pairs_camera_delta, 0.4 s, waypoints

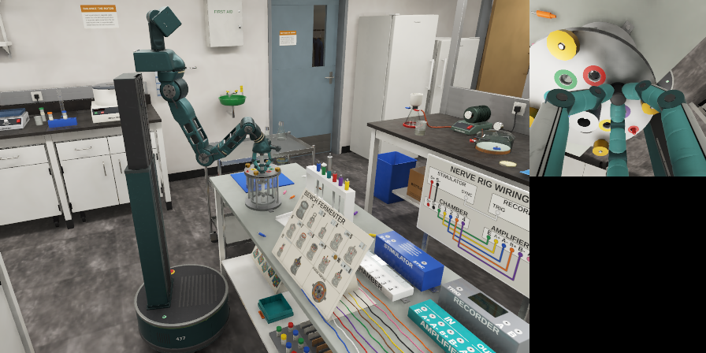R -12 -35 1836, 2 93 38, -87 20 -45, 12, tips 0 -14 151, 13 7 152, -12 7 151. Base. Camera 875, -2 -92 -38

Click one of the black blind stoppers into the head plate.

position x=-1 y=+0 z=+0 rotation rx=-0.2 ry=+0.0 rz=-0.1 grip=+22 thumb thumb_x=+0 thumb_y=+30 thumb_z=-21 index index_x=-38 index_y=-22 index_z=-35 middle middle_x=+37 middle_y=-22 middle_z=-35 | base forward=+0 left=+0 turn_left=+0.0
